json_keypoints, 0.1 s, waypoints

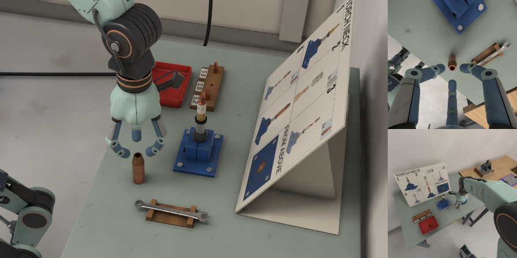R 424 -202 97, 0 0 -100, 16 -99 0, 34, tips 0 -25 146, 22 13 146, -22 13 147. Camera 526 -1017 907, 0 73 -68, 100 3 4
{"arm": {"points": [423.7, -202.3, 216.6, 419.7, -175.0, 96.7, 428.1, -228.6, 96.5], "thumb": [0.0, -25.1, 146.3], "index": [21.8, 12.7, 146.4], "middle": [-21.7, 12.7, 146.6]}}

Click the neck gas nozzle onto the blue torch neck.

{"arm": {"points": [423.6, -202.3, 194.6, 419.5, -174.8, 74.7, 427.9, -228.7, 74.5], "thumb": [0.0, -26.0, 146.2], "index": [22.2, 12.3, 146.4], "middle": [-21.7, 12.8, 146.6]}}
